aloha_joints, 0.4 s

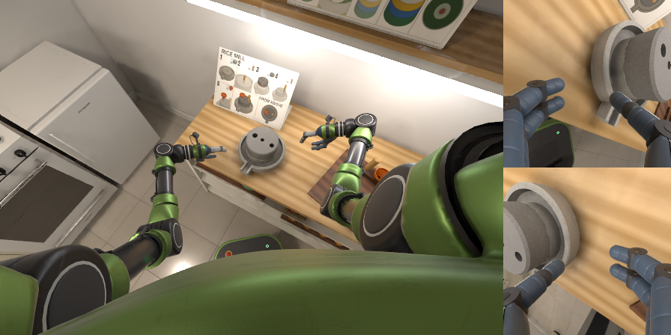R joints 38 14 76 66 -107 80, 510 -358 148, 18 42 -89, -27 -85 -46, 49, tips 0 -34 145, 12 33 146, -12 33 147. L joints 3 11 68 79 -87 59, 563 49 116, 27 -61 -74, -21 -79 58, 49, tips 0 34 145, 12 -33 146, -12 -33 147. Torso joints 784. Base. Camera 92 -13 947, 40 -8 -91, -20 -98 0
[0.051, 0.191, 1.184, 1.379, -1.513, 1.026, 0.39, 0.000, 0.034, 0.145, 0.012, -0.033, 0.146, -0.012, -0.033, 0.147, 0.668, 0.245, 1.327, 1.157, -1.871, 1.398, 0.39, 0.000, -0.034, 0.145, 0.012, 0.033, 0.146, -0.012, 0.033, 0.147, 0.784, 0.000, 0.000, 0.000]

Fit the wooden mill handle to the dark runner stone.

[0.053, 0.195, 1.169, 1.377, -1.512, 1.015, 0.39, 0.000, 0.034, 0.145, 0.012, -0.033, 0.147, -0.012, -0.032, 0.147, 0.864, 0.243, 1.450, 0.992, -1.917, 1.457, 0.39, 0.000, -0.034, 0.145, 0.012, 0.033, 0.146, -0.012, 0.033, 0.147, 0.784, 0.000, 0.000, 0.000]
